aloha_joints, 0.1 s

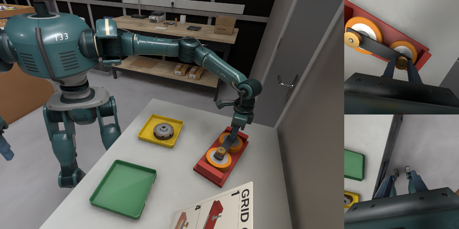R joints 115 26 -112 98 -69 77 -114, 453 -88 207, 0 -1 -100, 0 -100 1, 51. L joints 88 77 -102 54 -83 79 -150, 404 659 89, 0 0 -100, -80 61 0, 30. Torso joints 434. Base. Camera 837 263 583, -76 22 -61, 25 97 4
[1.541, 1.336, -1.776, 0.950, -1.442, 1.380, -2.619, 0.28, 2.007, 0.448, -1.956, 1.710, -1.205, 1.351, -1.997, 0.46, 0.434, 0.000, 0.000, 0.000]

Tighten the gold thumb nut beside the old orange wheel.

[1.538, 1.335, -1.776, 0.951, -1.441, 1.378, -2.608, 0.37, 2.007, 0.447, -1.956, 1.709, -1.205, 1.351, -1.998, 0.46, 0.434, 0.000, 0.000, 0.000]
